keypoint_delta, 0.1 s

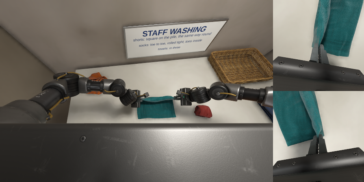R 287 705 301, -31 90 30, 1 -32 95, 4. L 31 709 290, 37 88 30, 0 32 -95, 4. Base. Head 0 63. Camera 818, 0 89 45, 100 0 0

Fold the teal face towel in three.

R500514470500496514500497505 L501513471498496514499497505 B500500500 E499500
